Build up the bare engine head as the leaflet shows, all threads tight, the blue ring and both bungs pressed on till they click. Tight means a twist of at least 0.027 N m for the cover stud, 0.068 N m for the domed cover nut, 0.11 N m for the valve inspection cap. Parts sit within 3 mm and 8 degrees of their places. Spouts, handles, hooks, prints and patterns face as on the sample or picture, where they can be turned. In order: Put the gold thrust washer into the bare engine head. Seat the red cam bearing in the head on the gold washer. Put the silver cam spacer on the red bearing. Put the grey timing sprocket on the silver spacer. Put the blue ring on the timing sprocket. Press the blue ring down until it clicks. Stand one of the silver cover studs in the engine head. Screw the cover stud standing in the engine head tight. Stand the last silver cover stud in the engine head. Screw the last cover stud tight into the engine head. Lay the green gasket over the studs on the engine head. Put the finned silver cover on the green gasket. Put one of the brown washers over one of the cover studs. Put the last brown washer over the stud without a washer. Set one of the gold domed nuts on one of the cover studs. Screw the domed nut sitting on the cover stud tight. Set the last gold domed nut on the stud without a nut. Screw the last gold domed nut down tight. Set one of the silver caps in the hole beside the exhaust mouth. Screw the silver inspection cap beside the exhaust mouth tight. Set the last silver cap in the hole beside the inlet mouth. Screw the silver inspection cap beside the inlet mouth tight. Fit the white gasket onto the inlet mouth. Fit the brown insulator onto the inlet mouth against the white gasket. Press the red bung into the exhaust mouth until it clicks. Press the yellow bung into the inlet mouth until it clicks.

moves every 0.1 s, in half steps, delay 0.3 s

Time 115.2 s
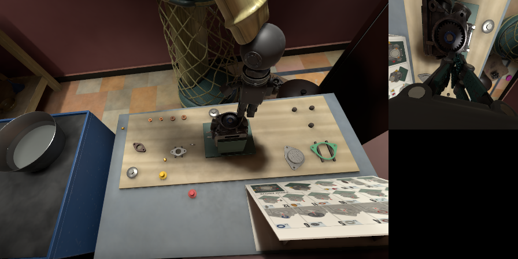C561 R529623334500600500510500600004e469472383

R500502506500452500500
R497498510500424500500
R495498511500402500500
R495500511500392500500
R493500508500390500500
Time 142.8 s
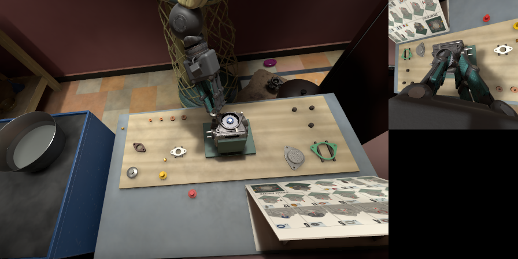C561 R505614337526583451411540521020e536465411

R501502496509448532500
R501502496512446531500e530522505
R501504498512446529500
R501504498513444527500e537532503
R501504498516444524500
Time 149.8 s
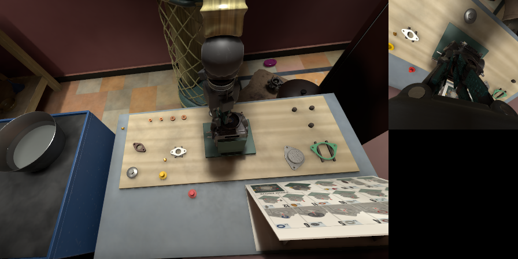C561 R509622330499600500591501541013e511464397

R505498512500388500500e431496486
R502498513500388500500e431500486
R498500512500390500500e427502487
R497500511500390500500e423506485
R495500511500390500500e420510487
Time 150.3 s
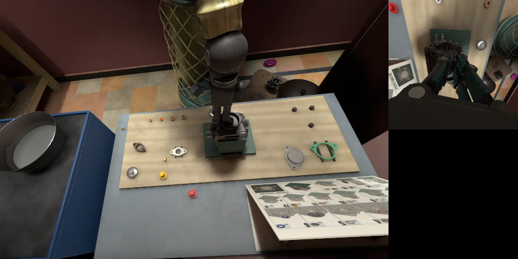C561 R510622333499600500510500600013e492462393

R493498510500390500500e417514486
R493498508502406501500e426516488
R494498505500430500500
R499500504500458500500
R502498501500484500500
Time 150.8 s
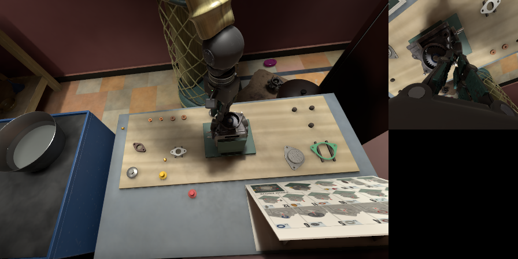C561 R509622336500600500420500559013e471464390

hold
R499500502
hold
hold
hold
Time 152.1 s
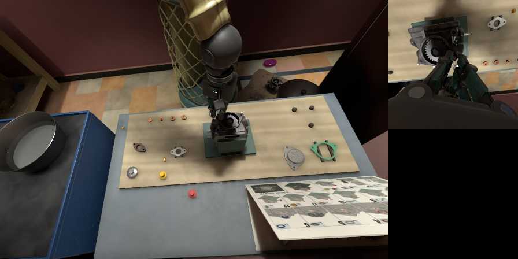C561 R508622336500600500407500537010e463466389

R502500501500516500500
R504500499500540500500
R505500497500568500500
R507500496499594502500
R506500493499608502500
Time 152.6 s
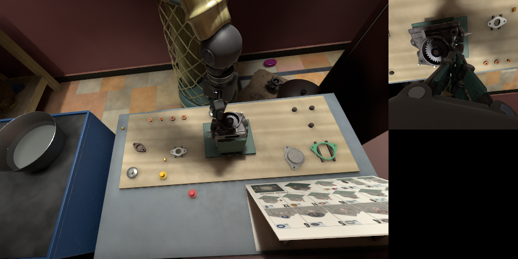C561 R509622336500600500409500541004e464465389

R505500491499612502500
R503500490500612500500
R500500492499612502500
R497500491499612502500
R494500492499612502500e587502517
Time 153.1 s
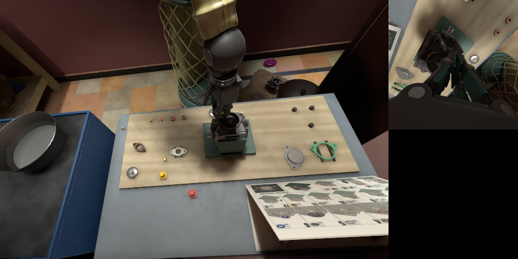C561 R510622334500600500471500596004e482462392

R493500494499612502500e587506517
R491500495499612504500
R490500497499612502500
R488500498499612502500
R487500500501612502500
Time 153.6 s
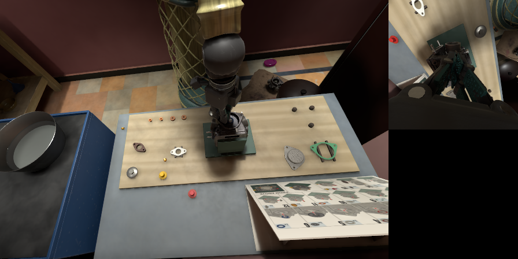C561 R509622331501600500569499573004e501462395

R489500503501610502500
R490500505499610502500
R489500507499612502500e589532522
R491500510501612502500
R493500510501610502500
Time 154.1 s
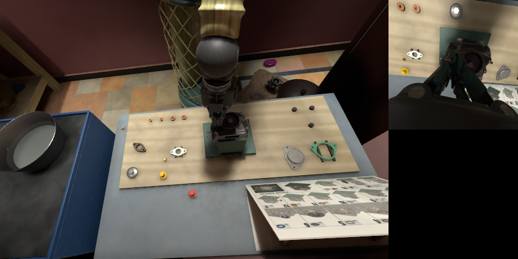C561 R506622330500600500597500476004e520466399

R496500513501610502500
R496500513501610502500e582548526
R500500515501610502500e580550526
R502500513501612502500e574550526
R505500512501612502500e568550524
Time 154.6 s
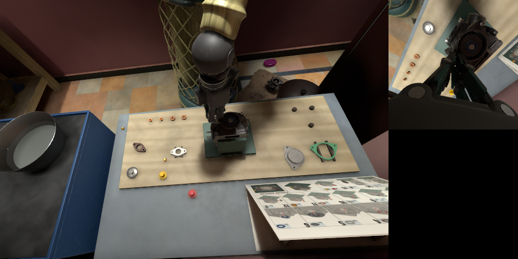C561 R504622332500600500528500404004e540474405

R507500512500610500500e562550525
R508500509500608500500e554548522
R510500507502608501500e548546521
R509500505502606501500e542542519
R510500503500604500500e537540517
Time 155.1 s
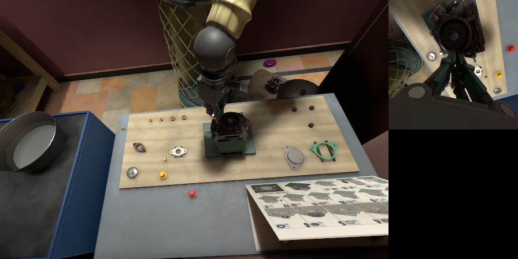C561 R505622335500600499431499428004e559487411

R510500503500592500500e530534513
R508500500500574500500e522526511
R504500501500550500500
R502500501500524500500
hold
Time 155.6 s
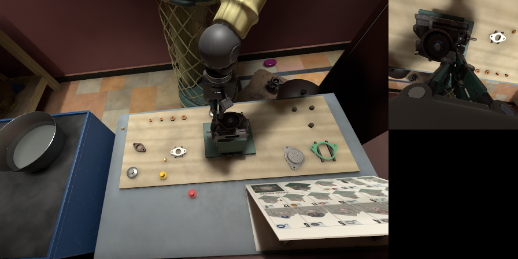C561 R508622336499600500401499516004e570498416

R499500502
hold
R499500502500498500510
R499500502502500501507
hold
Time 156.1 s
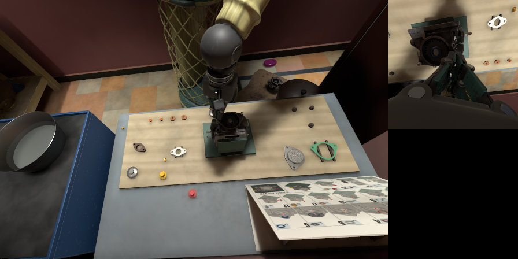C561 R508622336500600500408500538004e571500417

R500498500500500500500
R500498500500488500500
R498498501500466500500
R495500503500442500500e487482494
R491500502500420500500
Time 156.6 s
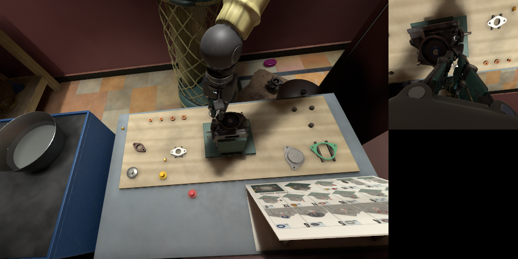C561 R508622336499600500407499537013e571500417

R489500501500404500500e470464487
R490498497500398500500e465460485
R490500497500394500500e460462482
R492498493500392500500e454460480
R492498493500390500500e450458479
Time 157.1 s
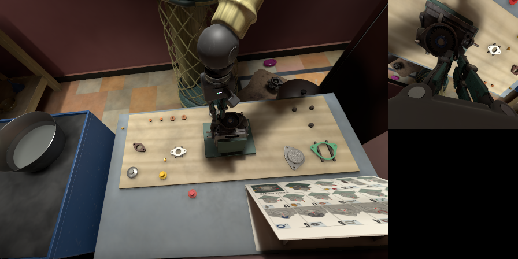C561 R506622336499600500405499470013e566494415

R495498490500388500500e446456478
R497498491500388500500e440458476
R499500489500390500500e438458477
R503500490500390500500e435458479
R505498491500390500500e432460478
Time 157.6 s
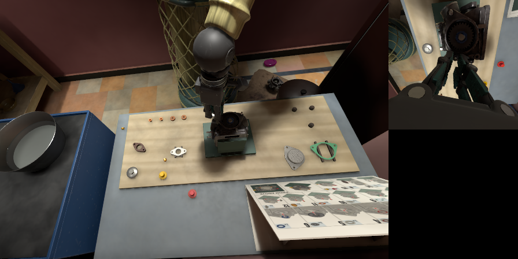C561 R504622334499600500477500403013e553483409

R505498491500388500500e429462479
R507498492500388500500
R510498495500390500500
R511498497500390500500
R511498499500390500500
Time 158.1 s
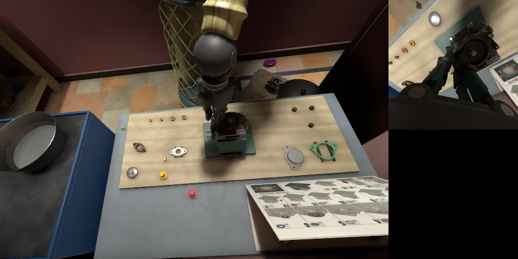C561 R505622331499600500573500431013e535472403

R512498502500390500500
R511498503500390500500
R510500507500390500500e436488485
R510500509500390500500
R507498511500390500500
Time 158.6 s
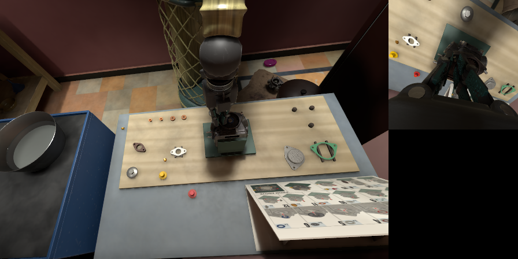C561 R508622330500600500596501529013e515464398

R505498510500390500500
R503500511500390500500
R501500511500390500500
R498498512500390500500
R498498512500390500500e428504489
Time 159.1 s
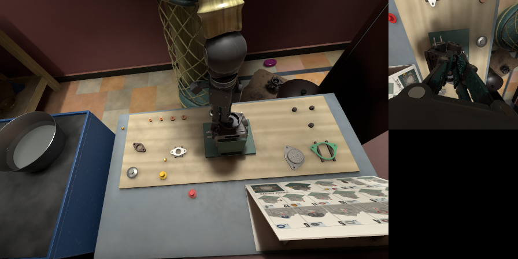C561 R510622333500600500523500597013e496462394

R494500513500388500500e427510487
R493500510500394500500
R494498507500416500500
R495498503500442500500
R499500502500470500500
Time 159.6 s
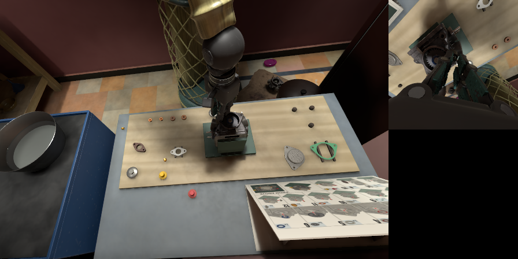C561 R509622336500600500427500568013e476463391

R501500502500490500500
hold
hold
R500498500500502500487
hold
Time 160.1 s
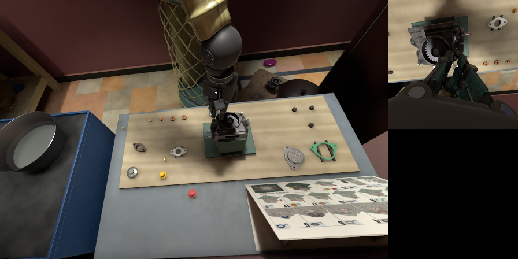C561 R508622336500600500407500536013e465465389

hold
hold
R499498502500504500500
R502498501500526500500
R504498499500552500500
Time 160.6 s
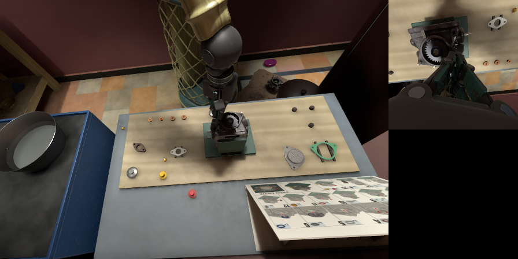C561 R508622336500600500407500537004e465465389

R507498498499580502500
R508500494499602502500
R506500493499610502500
R505500491499612502500
R500500492499612502500
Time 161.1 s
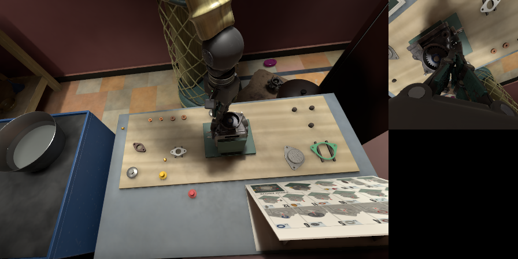C561 R510622335500600500434500575004e472463390

R498500491499610502500e583498516
R496500493498610501500e582502518
R494500492499612502500
R492500493499612502500
R491500495499610502500
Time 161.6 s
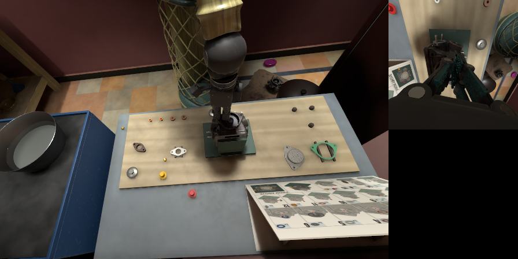C561 R510622332500600500532500595004e493462393

R490500497499610502500
R490500499501610502500e586520519
R489500503501610502500e588524520
R488500505499610502500e585526521
R489500507499610502500e584530521
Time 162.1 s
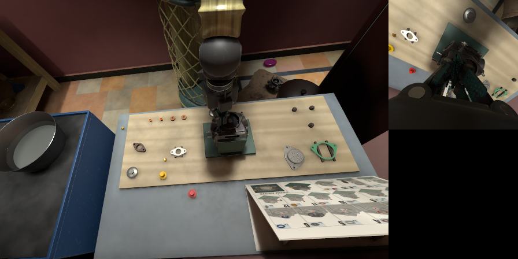C561 R508622330501600500598499519004e511464397

R491500508501610502500e584534521
R493500510501610502500e581538522
R494500513501610502500e580542524
R496500513501610502500e578544525
R498500514501610502500e574546524
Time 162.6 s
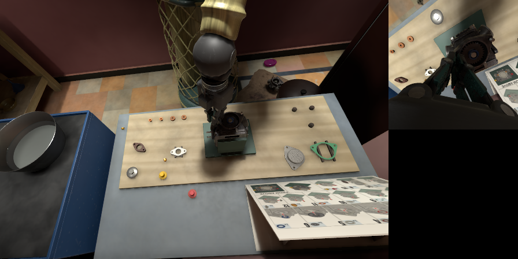C561 R505622331500600500565500424004e532471402

R500500513501610502500e568548522
R502500513502612501500e566548524
R505500512500612500500e562548525
R507500511499610502500e555544525
R508500509502608501500e550546521
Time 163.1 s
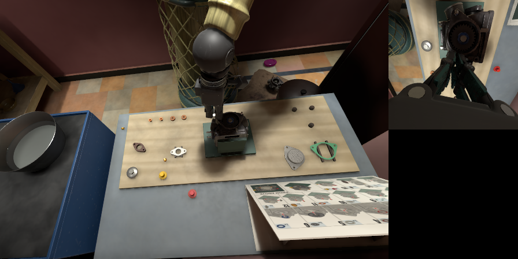C561 R504622334500600500467500406004e551482408

R508500507502606501500e543546517
R509500505500604500500e539540518
R510500503500600500500e533536516
R508500502500586500500e526530512
R506500502500566500500e517524507
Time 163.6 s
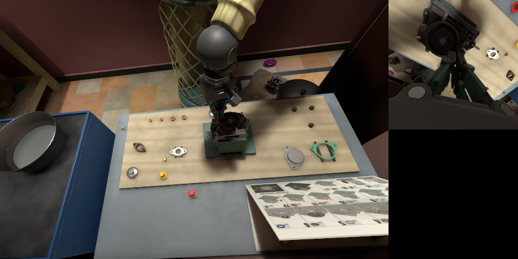C561 R507622336499600500402499479004e566494414

R504500501500540500500
hold
hold
R499500502502500501510
R499500502502500501507
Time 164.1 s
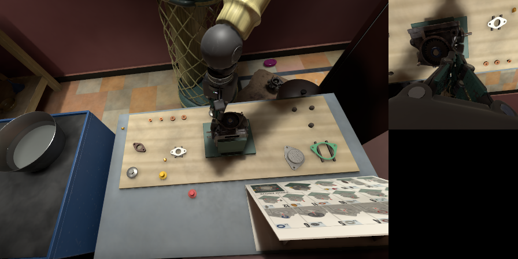C561 R508622336499600499408499539004e572501417

hold
hold
R499498502500498500500
R499498502500480500500
R498498501500458500500
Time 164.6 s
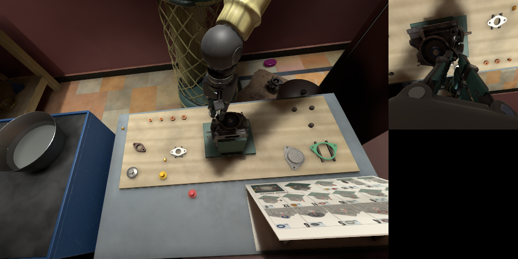C561 R508622336499600500408499539016e572501417

R491498502500430500500e480476490
R489500501500408500500e474470488
R490500499500398500500e467466484
R490498497500394500500e463462483
R491498495500394500500e458460479
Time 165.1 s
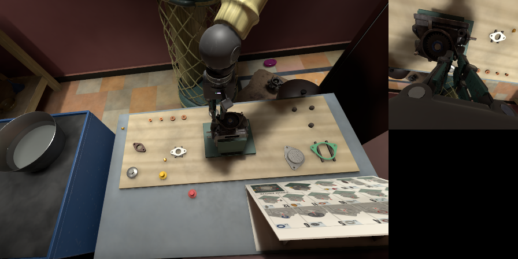C561 R507622336499600500400499500013e569498416

R492498493500392500500e452458477
R494500492500390500500e450458479
R497500491500390500500e446458478
R499498489500390500500e442458478
R499498489500390500500e438458477
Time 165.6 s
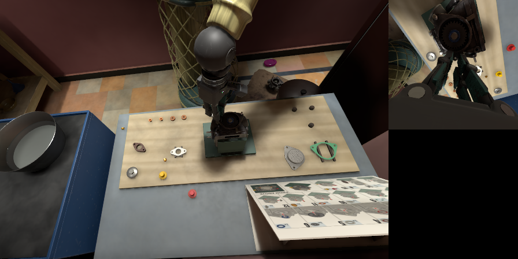C561 R505622335499600500447499415013e559487411

R501498490500390500500e435460479
R505498491500388500500
R509498492500388500500
R508498494500390500500
R509498497500390500500
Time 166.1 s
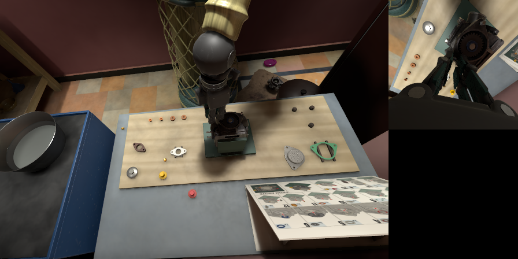C561 R504623332499600500546500411013e543476405

R511498497500390500500e434476482
R511498499500390500500
R511500503500392500500
R511498505500390500500
R508498507500390500500
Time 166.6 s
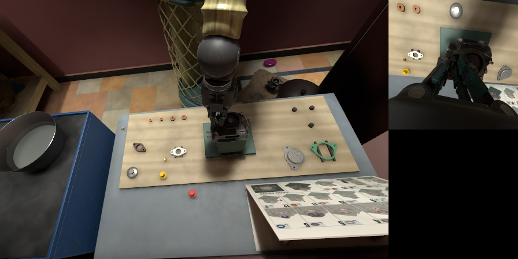C561 R507622330500600500600500496013e523467400

R508500509500390500500
R507500511500390500500
R505498512500390500500
R503498511500392500500e439496488
R501498511500390500500
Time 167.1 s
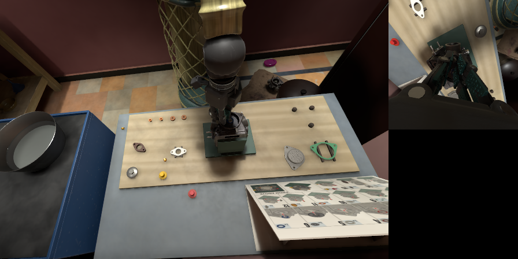C561 R509623332500600500554500584013e503463395

R498500512500390500500
R497500511500390500500
R493500510500390500500
R493498508500406500500
R496498507500428500500
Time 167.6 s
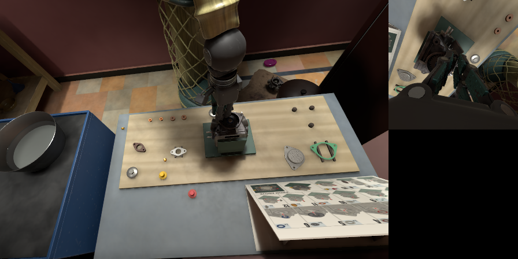C561 R510623335500600500455500589013e484462392

R497498503500456500500
R499500502500482500500
hold
hold
R499498502500502500487
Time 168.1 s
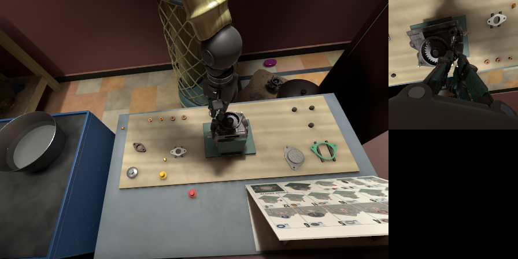C561 R508623336500600500409500541013e467464389

R499498502
hold
hold
hold
R502498501500514500500
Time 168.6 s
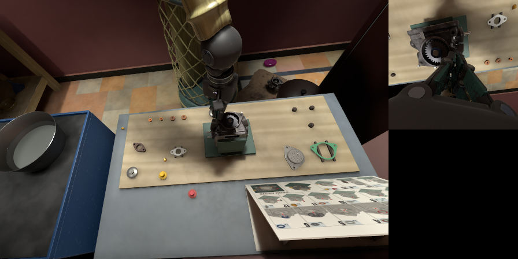C561 R509623336500600500409500541004e467465389

R504498499500536500500
R505498497499566502500
R507498496499592502500
R506498493499608502500e587488516
R505500491500612500500e589492516
R501500490498612501500e585496517
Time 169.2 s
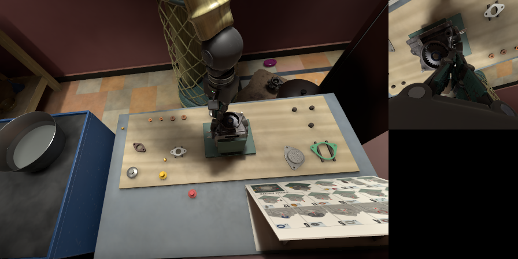C561 R509623335500600500423500564004e473463390

R498500491499612502500e583498516
R497500491499612502500e581502516
R494500492499612502500
R492500493499610504500
R491500495499610502500
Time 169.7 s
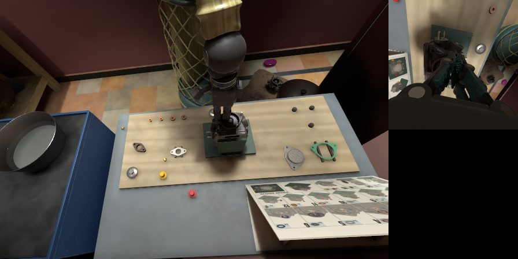C561 R510623333501600500516500599004e493462393

R490500497499610502500
R488500498501610502500
R489500501501610502500e588524520
R488500505499610502500e587528522
R489500507499612502500
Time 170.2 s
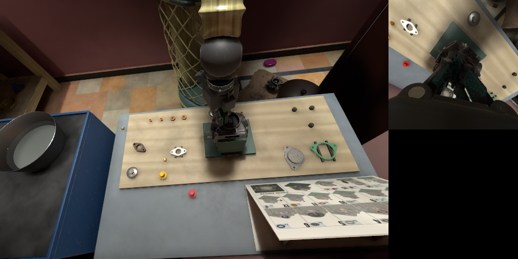C561 R508623330501600500594500535004e512464397

R489500509501612502500
R491500510501610502500
R494500513501610502500
R496500513501610502500e580546524
R498500514502610501500e578550525
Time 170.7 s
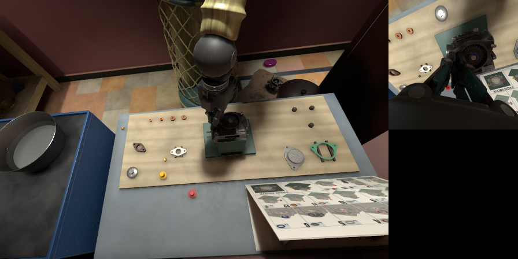C561 R505623331500600499577499436004e532471402

R500500513502610501500
R502498513501610502500
R505498512501610502500e562548525
R507500511500608500500e556546523
R508500509500606500500e548544521
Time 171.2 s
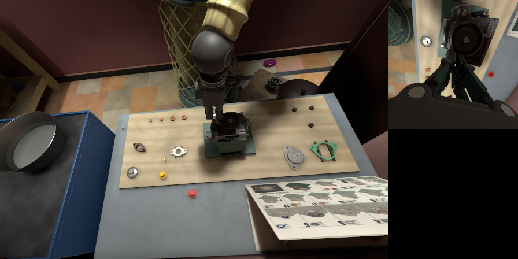C561 R504623334500600500483500401004e551482408

R510500507500606500500e542542519
R511500505500604500500e539538518
R510500503500602500500e533538514
R510500501500596500500e528534512
R508500500500580500500e520526510
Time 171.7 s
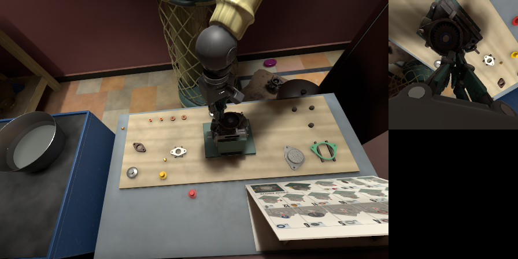C561 R506623336499600500407499462004e565494414

R506500500500556500500e513518506
R502500501500528500500
hold
hold
R499498502501500498510
